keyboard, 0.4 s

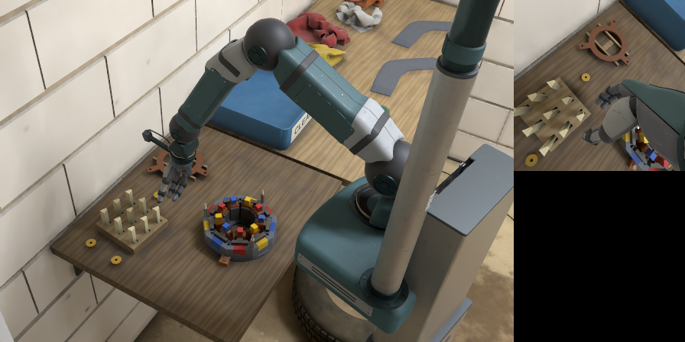R -182 1106 1069, -38 79 -48, 31 59 74, 57, tips 15 13 125, 24 85 126, 7 85 126. Base. Camera 1214, 3 68 73, 100 -5 0

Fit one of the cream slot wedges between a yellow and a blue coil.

> a18 f3 s5 k3 e6 l5 x28 thumb 0 6 0 index 0 -9 -1 middle 0 -10 0
